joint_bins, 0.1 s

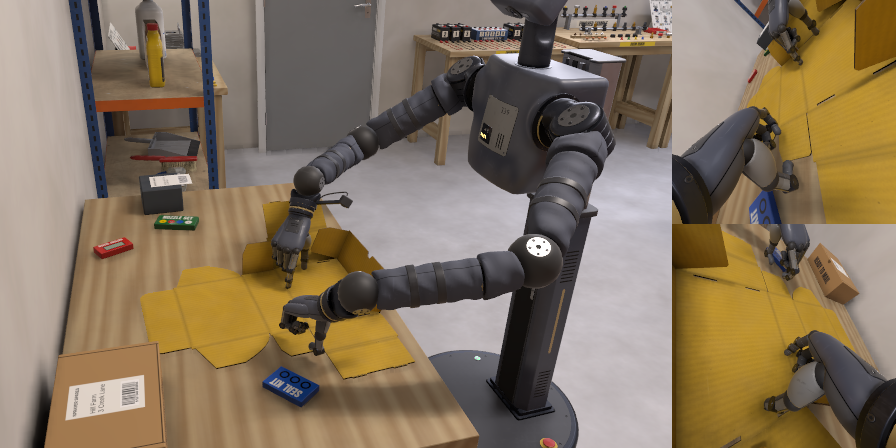R joints 52 22 -64 79 56 -54 -4, 591 -18 17, 0 0 -100, 63 78 0, 52, tips 15 0 125, 15 92 126, 7 43 73, -10 41 65, -21 40 59. L joints 53 40 -59 61 103 -50 -75, 651 241 21, 23 -8 -97, -34 93 -16, 28, tips 16 -17 107, 16 -77 107, 6 -44 74, -10 -40 66, -21 -39 59. Torso joints 680. Base. Camera 928 1199 778, -30 -84 -45, -95 32 4

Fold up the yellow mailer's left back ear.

128 128 128 128 128 128 128 149 128 128 128 128 128 128 128 128 128 128 128 128 128 128 128 127 127 128 126 128 129 126 74 128 128 128 128 128 128 128 128 128 128 128 128 128 128 128 128 128 128 128
